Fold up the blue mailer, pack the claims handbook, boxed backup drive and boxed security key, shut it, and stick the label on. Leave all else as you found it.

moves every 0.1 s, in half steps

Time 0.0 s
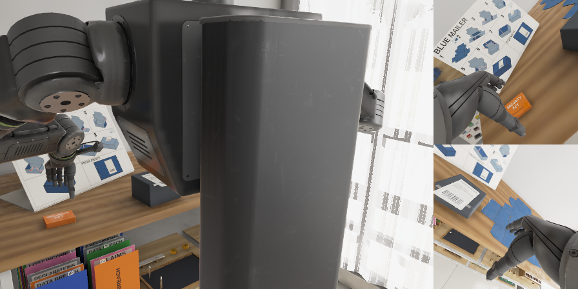C515 R510581517500600500445500584081t513490603i518589604m503590605r489590602l476588586e593534468 L404592473500600500555499417081t513510603i518411604m503410605r489410602l476412586e389539383

R500498498 L500498498
L489478486508500506500
L469446465521500515500
L444434440533500521500
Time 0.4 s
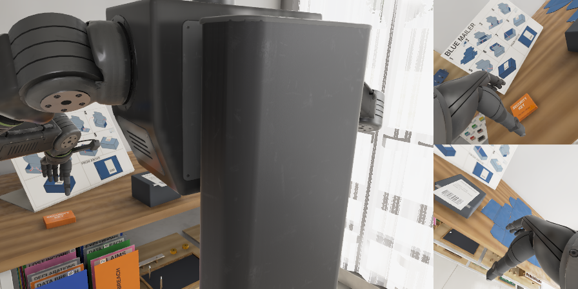C515 R510581518500600500445500584081t513490603i518589604m503590605r489590602l476588586e593534468 L401587470495600507555508417081t513510603i518411604m503410605r489410602l476412586e387538379

L425448417537500523500
L425472419533500521500
L442490438523500515500
L467498465514502509500
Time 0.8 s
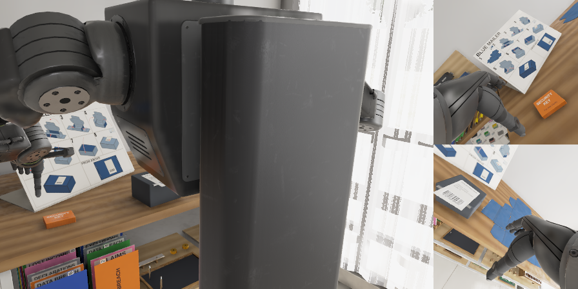C515 R510581517500600500445500584081t513490603i518589604m503590605r489590602l476588586e593534468 L389582459484596525553529420081t513510603i518411604m503410605r489410602l476412586e383534360

hold
hold
hold
hold
hold
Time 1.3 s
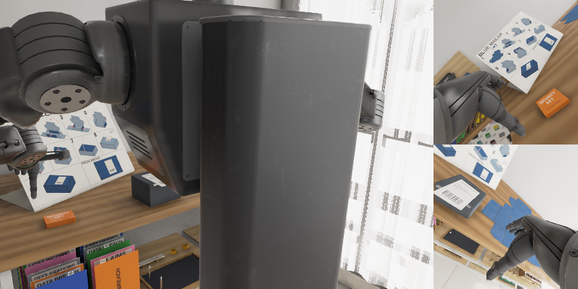C515 R510581517500600500445500584081t513490603i518589604m503590605r489590602l476588586e593534468 L388582458483595526552531420081t513510603i518411604m503410605r489410602l476412586e383534357

hold
L500498496
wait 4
B501496500
B503490501
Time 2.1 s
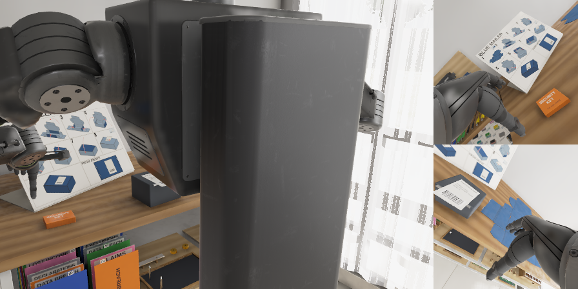C515 R510581518500600500445500584081t513490603i518589604m503590605r489590602l476588586e593534468 L388582458484595526552531420081t513510603i518411604m503410605r489410602l476412586e383533357

B506483502
B508477503
B510470503
B512464503
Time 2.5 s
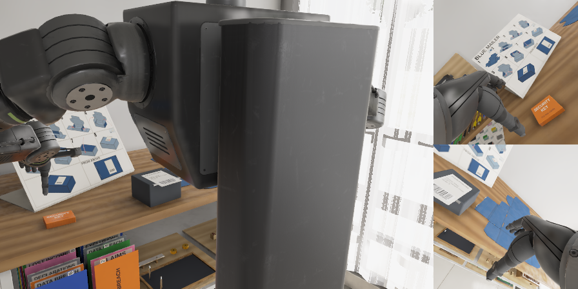C515 R515581525500600500445500583081t513490603i518589604m503590605r489590602l476588586e598534477 L393582465483595526553531421081t513510603i518411604m503410605r489410602l476412586e389534364

B514458504
B515453505
B517448506
B519443506
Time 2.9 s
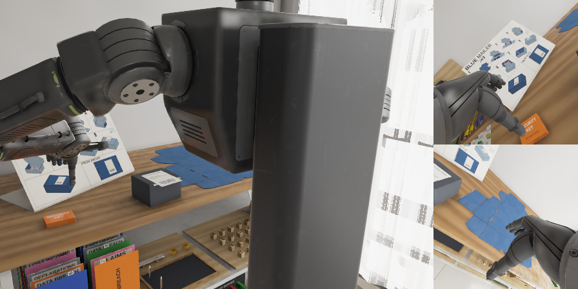C515 R526581541500600500443500582081t513490603i518589604m503590605r489590602l476588586e610534494 L405582479483595526554531421081t513510603i518411604m503410605r489410602l476412586e402533378

B520439506
B521436506
B522434507
B522432507
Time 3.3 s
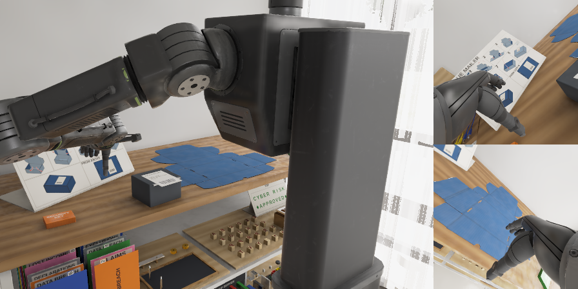C515 R540581564500600500442500581081t513490603i518589604m503590605r489590602l476588586e625534518 L421582500482595525555531422081t513510603i518411604m503410605r489410602l476412586e420533399

B523430507
B523429507
B524429508
B523430508
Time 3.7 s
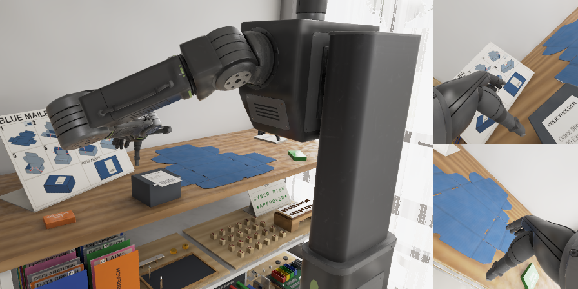C515 R556581590500600500440500580081t513490603i518589604m503590605r489590602l476588586e641534545 L438582523482595525557531424081t513510603i518411604m503410605r489410602l476412586e439533421

B523431507
B522433506
B522436507
B520439507
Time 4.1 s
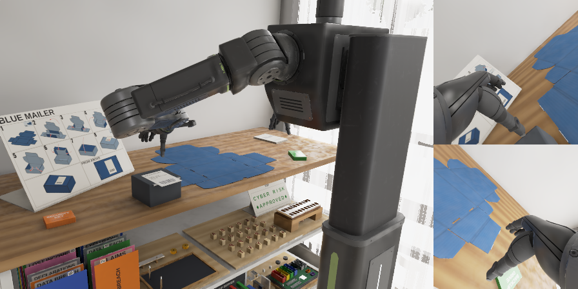C515 R570581614500600500438500579081t513490603i518589604m503590605r489590602l476588586e657534572 L453582545481595525558531425081t513510603i518411604m503410605r489410602l476412586e456533443

B519442506
B517446505
B516451505
B514457504
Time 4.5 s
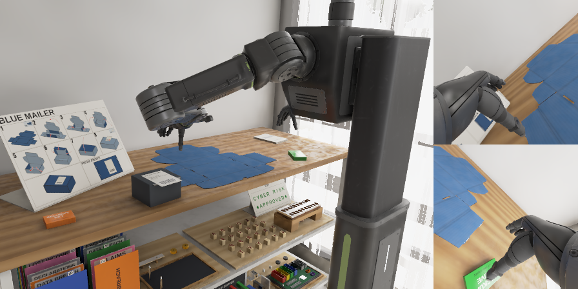C515 R582581635500600500437500578081t513490603i518589604m503590605r489590602l476588586e668534593 L466582563481595524560531426081t513510603i518411604m503410605r489410602l476412586e471533462

B513463504
B511469503
B508475503
B506481502
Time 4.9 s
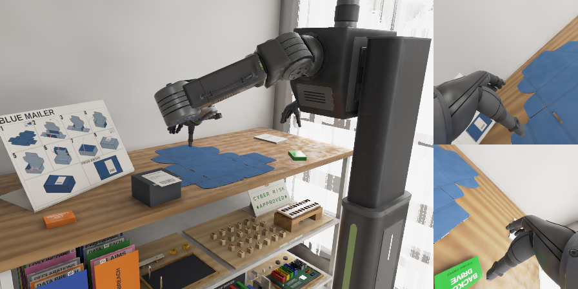C515 R588581647500600500436500577081t513490603i518589604m503590605r489590602l476588586e675534606 L473582574481595524560531426081t513510603i518411604m503410605r489410602l476412586e479533473

L500498494 B504488501
B502494500
hold
hold
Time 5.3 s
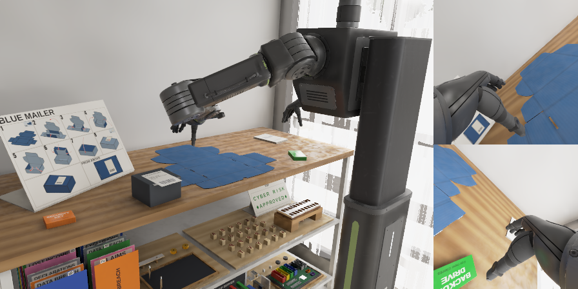C515 R590581650500600500436500577081t513490603i518589604m503590605r489590602l476588586e677534609 L475582577481595524560531427081t513510603i518411604m503410605r489410602l476412586e481533475

hold
hold
hold
R489504484502494502500t500501500i500499500r500497500l500498501 L494504502500506500500t500499500i500501500r500503500l500502501
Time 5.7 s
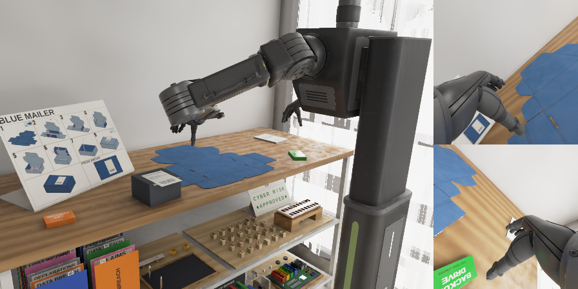C515 R589581649500600500436500577081t513490603i518589604m503590605r489590602l476588586e677534609 L474582577481595524560531427081t513510603i518411604m503410605r489410602l476412586e481533475

R475506465504488504500t500509502i500495501m500497500r500495500l500496502 L486508503498512500500t500491502i500505501m500503500r500506500l500504502
R466510453504482506500t500502501i500498501m500498500r500498500l500499501 L478512503498518500500t500498501i500502501m500502500r500502500l500501501
R464510451504482506500t500505501i500495501m500495500r500495500l500499501 L478512505498518500500t500495501i500505501m500505500r500505500l500501501
R466512451504482506500t500503500i500495500m500495500r500496500 L478512505498518498500t500497500i500505500m500505500r500504500
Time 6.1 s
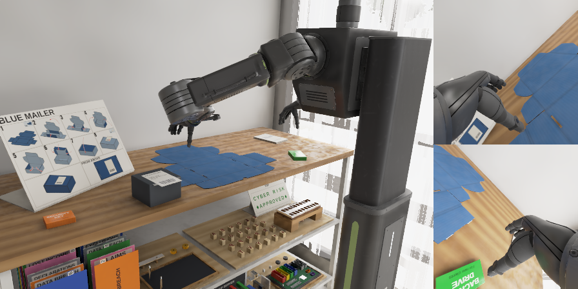C515 R584583643497600502430497571080t513494604i518586605m503587605r490586602l476586587e676537608 L471584578483595524554530421080t513506604i518414605m503413605r490414602l476414587e480532475

R466512451504482508500t500505500m500495500r500495500l500497502 L478512507498518498500t500495500m500505500r500505500l500503502
R466512453504480508500t500504500i500496500m500495500r500495500l500497502 L478512505498518500500t500496500i500504500m500505500r500505500l500503502
R466514453504480506500t500504500i500495500m500495500r500495500l500496502 L480512505500518500500t500496500i500505500m500505500r500505500l500504502
R464512453504482506500t500504500m500495500r500495500l501496502 L480512505500518500500t500496500i500505500m500505500r500505500l500504502
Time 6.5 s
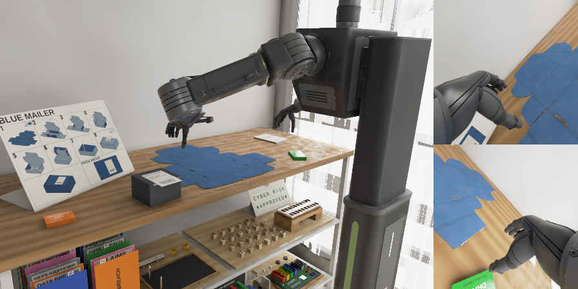C515 R578585635493600504422492563067t513500605i518579605m503580605r490579602l476582589e674541607 L468586579486596525545528415067t513500605i518421605m503420605r490421602l476418589e479531475

R464514453504482506500t500504500i500496500m500495500r500495500l501496502 L480514505498520500500t500496500i500504500m500505500r500505500l500504502
R466514453504482508500t500504500i500496500m500495500r500495500l500496502 L480516505498520500500t500496500i500504500m500505500r500504500l500504502
R466514453504482508500t500504500i500495500m500495500r500495500l500496502 L480514507498518500500t500496500i500505500m500505500r500505500l501504502
R466514451504482508500t500504500i500495500m500495500r500496500l500496501 L482516505498518498500t500496500i500505500m500505500r500504500l501504501
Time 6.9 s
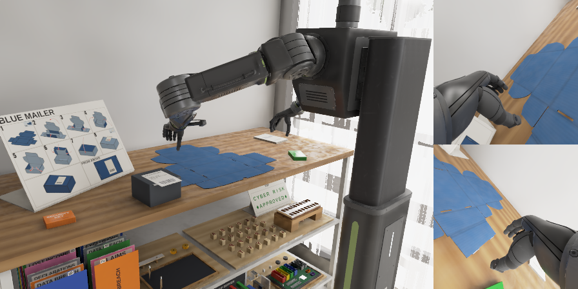C515 R571588627489599505417488554057t513504605i518573605m503574605r490573602l477577591e671546605 L464589580489596525535527410057t513496605i518427605m503426605r490427602l476423591e479529477

R466516453504482506500t500504500i500495500m500495500r500495500l500495501 L482516505498518498500t500496500i500505500m500505500r500505500l500505501
R466518453504480506500t500504500i500495500m500495500r500496500l500495500 L482516505498518498500t500496500i500504500m500505500r500505500l500504500
R466518453504480506500t500504500i500495500m500495500r500495500l500495500 L482516505498518500500t500496500i500505500m500505500r500505500l499501499
R468518453504482506500t500504500i500496500m500495500r500496500l500496500 L486518505498518500500t500496500i500505500m500505500r500505500l499499499
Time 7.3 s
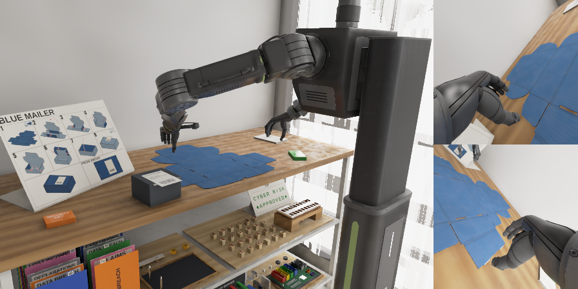C515 R565591620484599506412483543046t513509605i517567605m503569605r490568602l477570592e668551603 L461592582493597525525526407047t513491605i518433605m503432605r490432602l478431593e477526481

R468518455504482508500t500504500i500495500m500495500r500495500l500496500 L488520506498518500500t500496500i500505500m500505500r500505500l499501498
R468522455504482508500t500504500i500495500m500495500r500495500l500496500 L496524508500520498500t500496500i500504500m500505500r500504500l499505498
R470524457504482508500t500504500i500495500m500495500r500495500l500496500 L488520506500518500500t500496500i500505500m500505500r500505500
R473530463504482506500t500504500i500496500m500495500r500496500l500496500 L486520501498516500500t500496500i500504500m500505500r500504500l500501499
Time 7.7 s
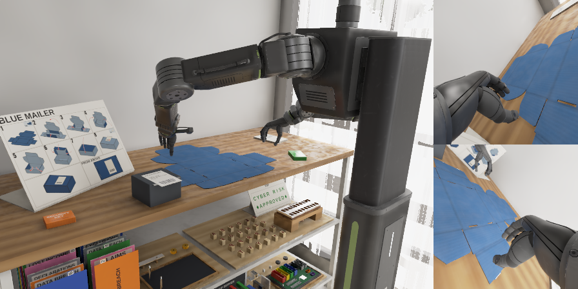C515 R559594612480598507408478533036t513513605i517561605m504562605r490562602l477565592e664556601 L460597583497597525514525404036t513487605i517438605m504438605r490438602l477436592e475518490

R479532469504484506500t500504500l500496500 L482514497498512502500t500495500l500503500
R487524481502488504500t500505500 L488508494496510502500t500495500
Rt500503500i500498500l500498500 Lt500497500i500502500
Rt501512498i500494499m500496499 L502500496498502500500t500489497i500507498m500503499
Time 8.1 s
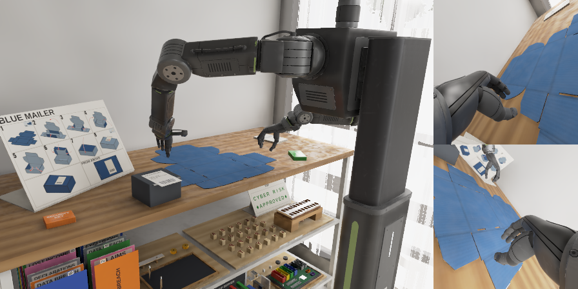C515 R555599608477597507406476526028t513518605i517559605m504559605r490560602l477561592e663558599 L457599583498597525507525403028t513482605i517441605m504441605r490441602l477439592e475508501

Rt500503500i500499500m500499500 Lt500499500i501500500m499500500
R502498498t499500500i500502500m500501500 Li500498500m500499500
Rt499496501 Lm500499500
Rm500501500
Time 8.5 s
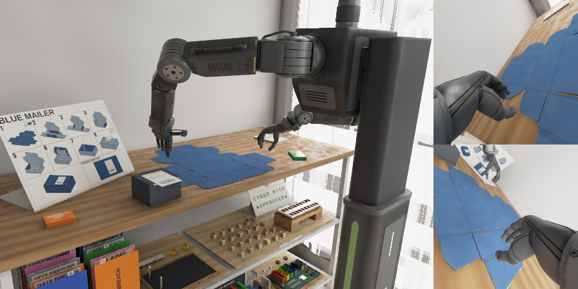C515 R555599608477597506406476526026t512521605i517559605m504559605r490560602l477561592e663558599 L457599583498597524507524403026t513480605i518441605m503441605r490441602l477439592e475508502

Rt500499500
R504498498 L504500500
hold
hold
L504498498
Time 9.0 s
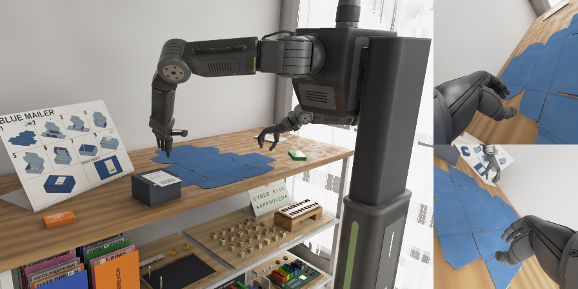C515 R556599608477597506406476526026t512520605i517559605m504559605r490560602l477561592e663558599 L457599583498597524507524403027t513480605i517441605m503441605r490441602l477439592e475509502

hold
hold
R477502527 L529504469e497530434
R450504556 L556508440
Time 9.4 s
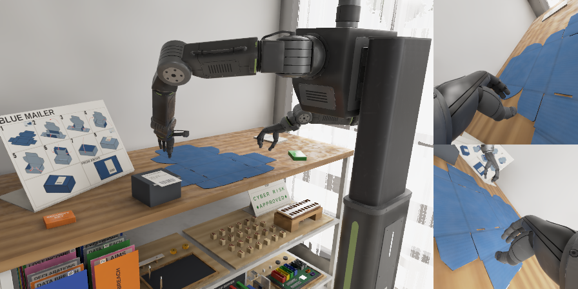C515 R554599611477597506406476526026t512520605i517559605m504559605r490560602l477561592e662558600 L460600581499597524508524403027t513480605i517441605m503441605r490441602l477439592e474510499

R427508581 L573508413
R416510591 L574506397
R414516599 L576512391
R414522603 L582520391
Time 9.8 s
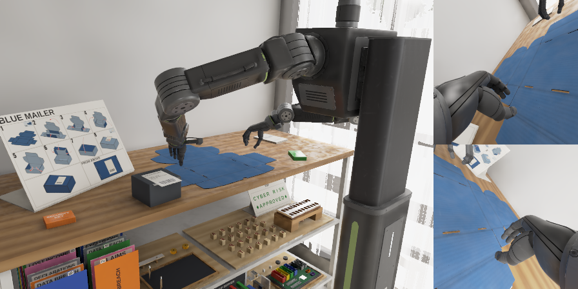C515 R539602626477597506406476525026t512520605i517559605m504559605r490560602l477561592e648558607 L473602564498597524508524403027t513480605i517441605m503441605r490441602l477439592e479525470

R420536597 L580536401
R429552585 L573552413
R448556560 L555558436500500500500
R473550531502502500500 L533552465
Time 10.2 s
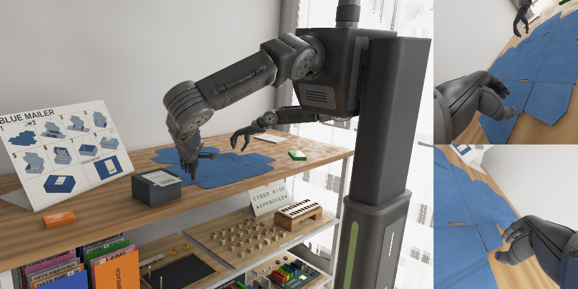C515 R528610640477597506406476525026t512520605i517559605m504559605r490560602l477561592e630556611 L484610550498597524508524403027t513480605i517441605m503441605r490441602l477439592e487532455

R496532510 L518534495
R510518498 L517516517
R526506507 L529504533
R543502524 L544500544
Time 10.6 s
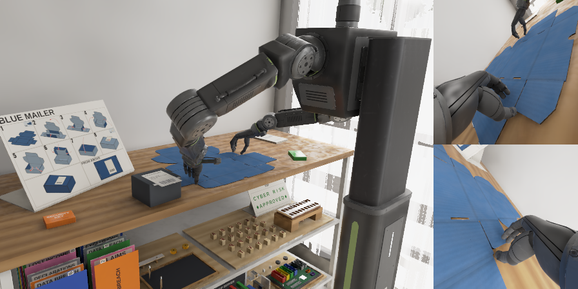C515 R529613641477597506406476526025t513521604i517559605m504559605r490560602l477561592e629557610 L487614553498597524508524403027t512481605i517441605m503441605r490441602l477439592e489536456

R556502540 L556500550t500499500
R562502548t500498500 L562502552t501499500
R556502544 L554502544
R543502534t500496501 L543500534
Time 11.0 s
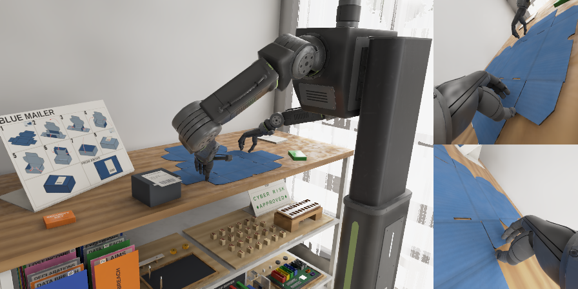C515 R539614648477597507406476526024t513523604i517559605m504559605r490560602l477561592e636554613 L496614561498597523508524403027t511480604i517441605m503441605r490441602l477439592e491544460

R527496523500498498500t499496501 L523488523500502500500t503499500
R513488519500494498500t499495501 L501468516498506500500
R505476514498490494500t499495501e495472522 L475452531496510500500t503499500
R502466508498484492500t499498500 L450444556492516500500t501500500
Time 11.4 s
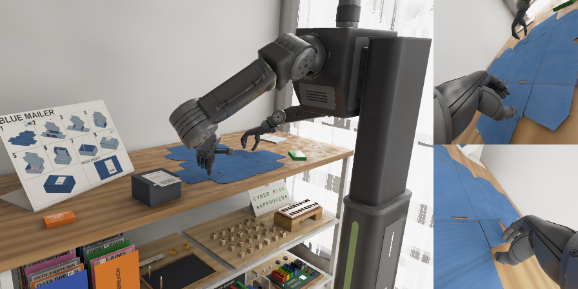C515 R542611652479598505405478522028t513518605i517559605m504559605r490560602l477561592e637550616 L496609566499598522504522402026t514480604i517441605m503441605r490441602l477439592e489543464

R498458504498480490500t500501500 L433448583490520500500t499500500
R496456500498478490500 L420456599488522502500
R494456500498478490500 L416464605488520502500
R494456500498478488500 L414470607490520502500
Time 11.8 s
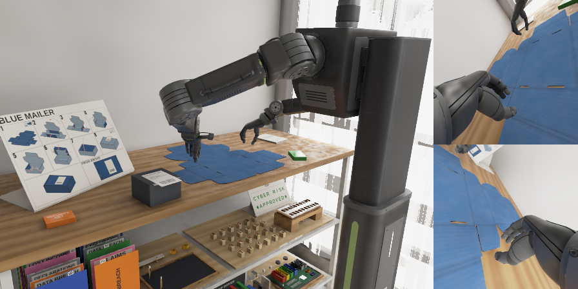C515 R541605652485599502402484510027t513519605i517559605m504559605r490560602l477561592e636545619 L482602582501599515491515401026t513480604i517441605m503441605r490441602l477439592e480533482

R492462500498480490500 L422474597492518502500
R492468500498484492500 L437480582494516502500
R494478498498490494500 L460488554496510500500
L481494527498506500500e506502542
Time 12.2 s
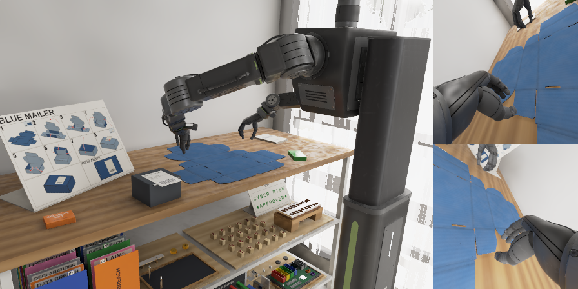C515 R540600652489599500401489502027t513519605i517559605m504559605r490560602l477561592e633542621 L472600596502599510482511402026t513480604i517441605m503441605r490441602l477439592e480532500

R500494498 Le503500518
hold
hold
hold
Lt500502501i500498501m500501500
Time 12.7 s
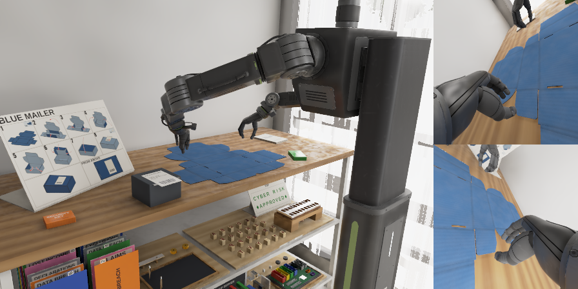C515 R539599652490599500401490501027t513519605i517559605m504559605r490560602l477561592e632542621 L472600596502599510482510402026t513480604i517441605m503441605r490441602l477439592e480531502

Lt500509501i499490502m500509495r500505498l500502500
Lt500519501i497480501m501517481r501516487l503514495
Lt500526499i496475498m502521466r502525470l506527481
Lt500523498i496480497m501513465r502519462l506526465
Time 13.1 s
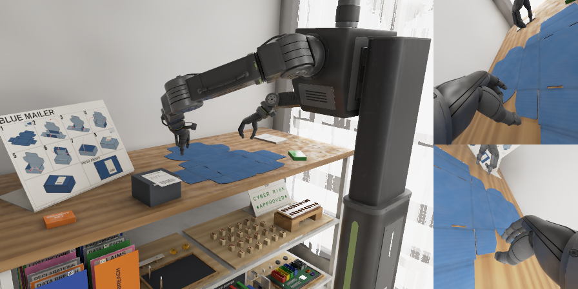C515 R539599652490599500401490501027t513519605i517559605m504559605r490560602l477561592e632542621 L472600596502599510482511402048t512501606i515419606m504462579r491462582l481460581e480531502

Li498488497m500504478r501510469l503514465
L502498498m501500490r500501482
Lm500500496r500500493l500499493
Lr500499497l500500498
Lr500500498l500500499
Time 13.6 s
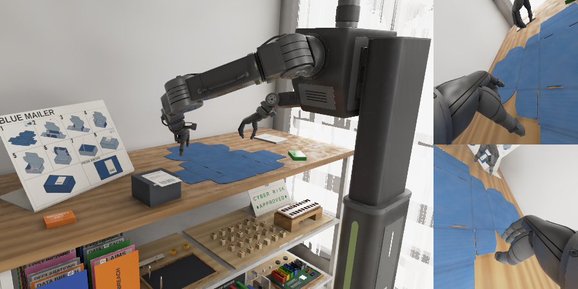C515 R539599652490599500401490501027t513519605i517559605m504559605r490560602l477561592e632542621 L472600596502599510482511402060t513510603i513413605m505463562r492466557l483468552e480531502

Le510526498
Ll500500499e520548493
L504498498e528564491
L502498498e534568495
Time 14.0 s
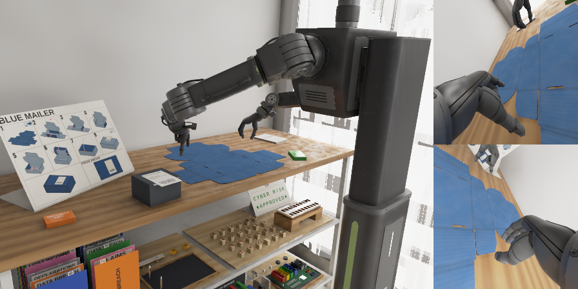C515 R540599652490599500401490501027t513519605i517559605m504559605r490560602l477561592e632542621 L472599596502599510482511402060t512510603i513413605m505463562r492466555l482468551e482537500

Le540568500
Le546568506
Le550566512
Le555566518
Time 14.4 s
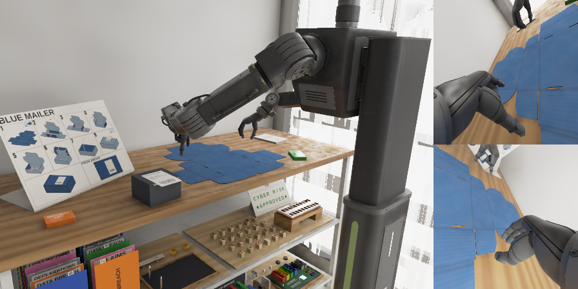C515 R540599652490599500401490501027t513519605i517559605m504559605r490560602l477561592e632542621 L472599596502599510481511402060t513510603i513413604m505463562r492466555l482468551e490549500

Le559562526
Le563558532
Le566552541
L500498498e568544549
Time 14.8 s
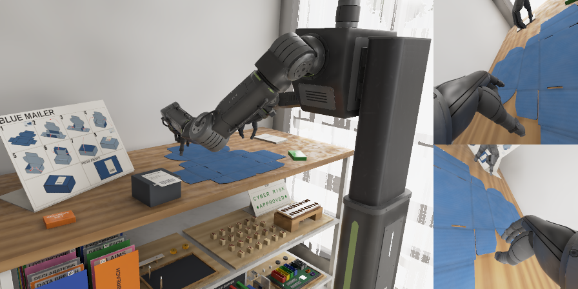C515 R540599652490599500401490501027t513519605i517559605m504559605r490560602l477561592e632542622 L472599596502599511482511402060t513510603i513413604m505463562r492466555l482468551e500560504

Le570536557
Le556524548
L504500500
hold
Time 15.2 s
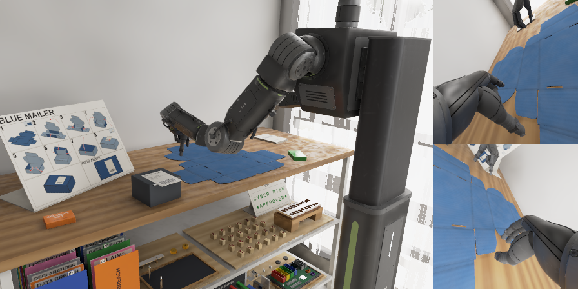C515 R540600652490599500401490501027t513519605i517559605m504559605r490560602l477561592e632542622 L472600596502599510482511402060t513510603i513413604m505463562r492466555l482468551e510565511

hold
hold
hold
Rt500499500i500502501m500499500
Rt500492501i499510502m500492495r500495498l500498500
